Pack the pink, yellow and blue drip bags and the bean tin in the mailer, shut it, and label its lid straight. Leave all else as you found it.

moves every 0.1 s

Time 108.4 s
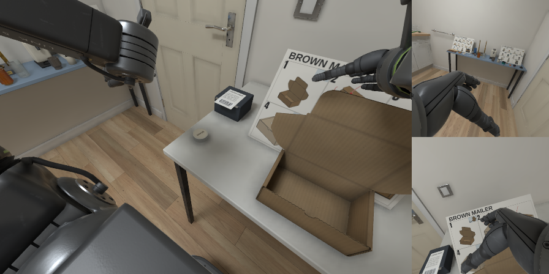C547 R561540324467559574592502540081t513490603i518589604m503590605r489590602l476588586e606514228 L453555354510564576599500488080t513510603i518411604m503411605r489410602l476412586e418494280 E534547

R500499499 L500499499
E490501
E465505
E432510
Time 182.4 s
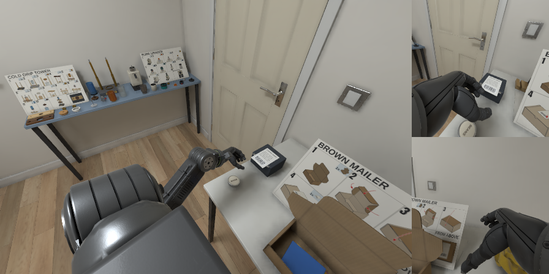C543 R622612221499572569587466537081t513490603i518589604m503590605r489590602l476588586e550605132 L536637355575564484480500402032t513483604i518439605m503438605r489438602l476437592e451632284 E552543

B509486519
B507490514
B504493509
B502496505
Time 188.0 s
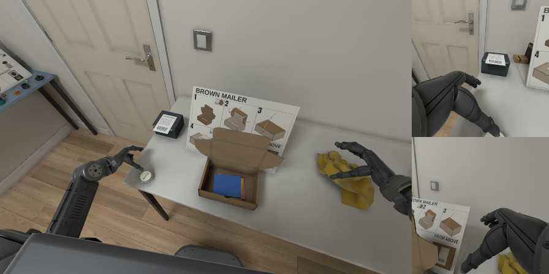C552 R594608309451572549537466587081t513490603i518589604m503590605r489590602l476588586e604602195 L431658338564575517526500403080t512511603i520412605m505410605r491466556l482467550e411622235 E508552

L501500460r500500499
L501500460
L501500467
hold
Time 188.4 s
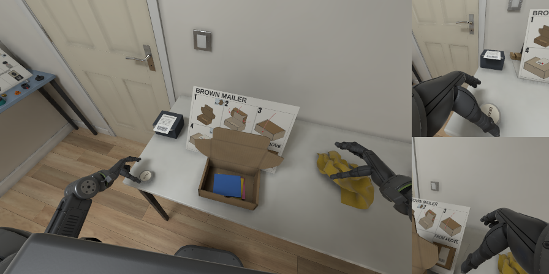C552 R594608309451572549537466587081t513490603i518589604m503590605r490590602l476588586e604602195 L431658326564575518526500403080t512511603i520411604m505410605r492466556l482467550e412620222 E508552

L500500492
hold
hold
hold
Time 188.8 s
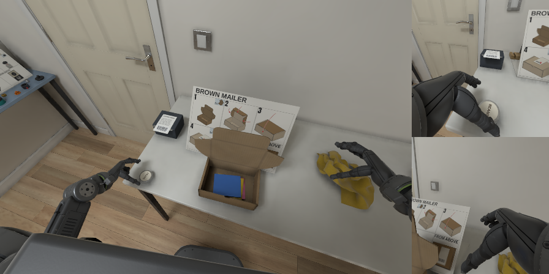C552 R594608309451572549537466587081t513490603i518589604m503590605r489590602l476588586e604602195 L431658325565574517526500403080t512511603i520411604m505410605r492466556l482467550e412619220 E508552

L504511501t500495501i500505501m500505500
L508521502i500505501
L510527503t500495501i500504500m500505500
L509524503t500494500i500500499m500505500e513508506
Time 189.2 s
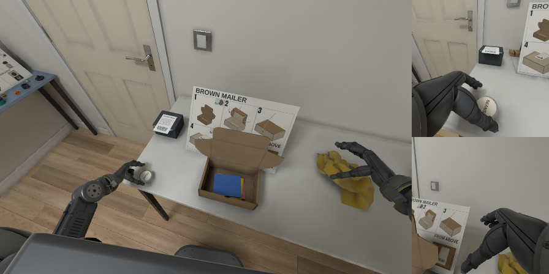C552 R594608309451572549537466587081t513490603i518589604m503590605r490590602l476588586e604602195 L433663325565574517526500403076t512506604i520419607m505415605r492466556l482467550e414620222 E508552

L508520502t500494500i500498498m500505500
L506516501t500495500i500497498m500505500
L504510500t500494500i501497498m500505500
Lt500494500i501497498m500505500
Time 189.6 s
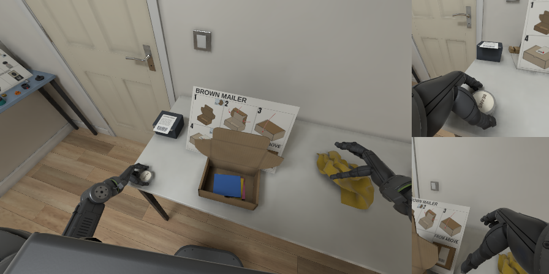C552 R594609309451572549537466587081t513490603i518589604m503590605r489590602l476588586e604602195 L436670326565574517526500403063t512497604i520421607m505423605r492466556l482467550e417622223 E508552

L500501500t500494500i501492498m500505500
Lt500495500i500492498m500505500
Lt500495500m500505500
Lt500495500m500505500
Lt500499500m500501500
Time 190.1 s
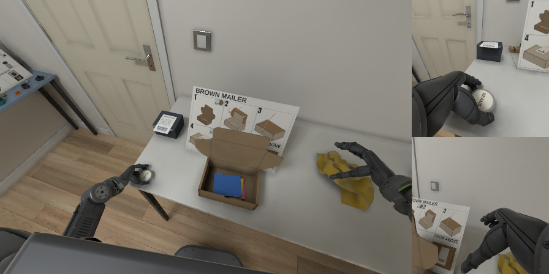C552 R594608309451572549537466587081t513490603i518589604m503590605r489590602l476588586e604602195 L436670326565574517526500403059t512492604i520413605m505428605r492466556l482467550e417623223 E508552

Lt501491499i500504501m500504499r500500499l500500499
Lt501482498i500509502m500508498r500500497l500500498
Lt501477497i499511503m500512498
Lt501480497m500513498l501500498
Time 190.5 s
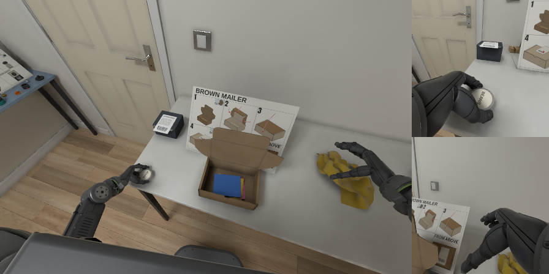C552 R594608309451572549537466587081t513490603i518589604m503590605r489590602l476588586e604602195 L436670326565574517526500403050t513487604i519423607m505426605r492467553l482467548e417623223 E508552

L500498499t500481496i500506500m500517497r500500498l501499498
L499491499t500481496i500505500m500519496r500500498
L499480500i500503500r500500498l500500498
L499468500r500500498l500500498
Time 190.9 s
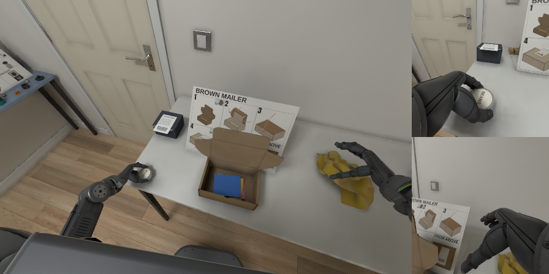C552 R594608309451572549537466587081t513490603i518589604m503590605r489590602l476588586e604602195 L436666326565574517526500403047t514487604i519428608m505426605r492467551l482467546e417622223 E508552

L501458500
L504451499m500518497r500500498l500499498
L510449498
L523458497500503500500
